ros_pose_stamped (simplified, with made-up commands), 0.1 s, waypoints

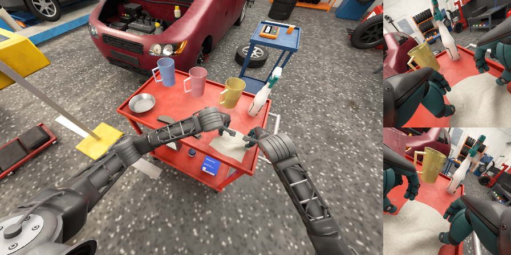R 585 -87 898, 2 14 -99, 100 -4 1, 34, tips 15 22 124, 24 71 126, 6 71 125, -10 41 66. L 589 42 900, 2 -15 -99, -100 4 -2, 33, tips 15 -23 124, 24 -71 125, 6 -71 126, -10 -41 66. Camera 222 32 1444, 48 24 -84, 45 -89 0
right_pose: {position: {x: 0.5852, y: -0.0869, z: 0.8981}, orientation: {x: -0.720, y: -0.690, z: -0.057, w: 0.045}}
right_gripper: {position: 0.0339}
right_thumb: {thumb_x: 0.0153, thumb_y: 0.0224, thumb_z: 0.1242}
right_index: {index_x: 0.0238, index_y: 0.0714, index_z: 0.1256}
right_middle: {middle_x: 0.0062, middle_y: 0.0712, middle_z: 0.1249}
right_ring: {ring_x: -0.0100, ring_y: 0.0405, ring_z: 0.0656}
left_pose: {position: {x: 0.5890, y: 0.0418, z: 0.8996}, orientation: {x: 0.690, y: -0.720, z: 0.061, w: 0.046}}
left_gripper: {position: 0.0332}
left_thumb: {thumb_x: 0.0148, thumb_y: -0.0228, thumb_z: 0.1242}
left_index: {index_x: 0.0238, index_y: -0.0708, index_z: 0.1248}
left_middle: {middle_x: 0.0065, middle_y: -0.0711, middle_z: 0.1256}
left_ring: {ring_x: -0.0097, ring_y: -0.0407, ring_z: 0.0665}

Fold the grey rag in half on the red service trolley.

right_pose: {position: {x: 0.5918, y: -0.0869, z: 0.8991}, orientation: {x: -0.719, y: -0.691, z: -0.059, w: 0.041}}
right_gripper: {position: 0.0161}
right_thumb: {thumb_x: 0.0153, thumb_y: 0.0344, thumb_z: 0.1242}
right_index: {index_x: 0.0238, index_y: 0.0584, index_z: 0.1256}
right_middle: {middle_x: 0.0062, middle_y: 0.0602, middle_z: 0.1249}
right_ring: {ring_x: -0.0100, ring_y: 0.0405, ring_z: 0.0649}
left_pose: {position: {x: 0.5973, y: 0.0383, z: 0.8996}, orientation: {x: 0.689, y: -0.720, z: 0.059, w: 0.052}}
left_gripper: {position: 0.0161}
left_thumb: {thumb_x: 0.0148, thumb_y: -0.0348, thumb_z: 0.1242}
left_index: {index_x: 0.0238, index_y: -0.0608, index_z: 0.1248}
left_middle: {middle_x: 0.0065, middle_y: -0.0581, middle_z: 0.1246}
left_ring: {ring_x: -0.0097, ring_y: -0.0407, ring_z: 0.0659}
